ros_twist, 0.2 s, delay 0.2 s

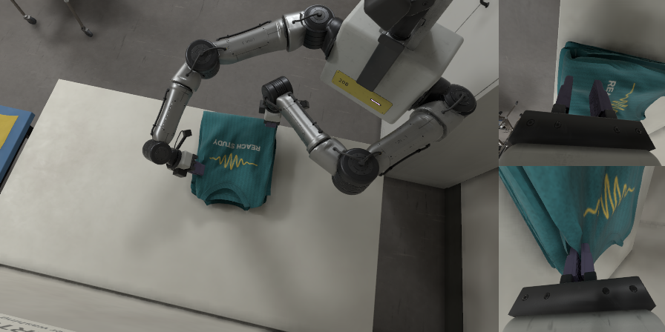R 588 -296 96, -34 62 -71, -34 62 71, 4. L 303 -197 166, 0 1 -100, 88 48 0, 30. Base. Camera 787 30 1138, -29 -18 -94, -60 80 3

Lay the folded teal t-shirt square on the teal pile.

right_twist: {linear: {x: -0.005, y: 0.009, z: 0.009}, angular: {x: 0.00, y: 0.00, z: 0.00}}
right_gripper: {position: 0.016}
left_twist: {linear: {x: 0.000, y: 0.000, z: 0.000}, angular: {x: 0.00, y: 0.00, z: 0.00}}
left_gripper: {position: 0.030}
cmd_vel: {linear: {x: 0.000, y: 0.000}, angular: {z: 0.00}}
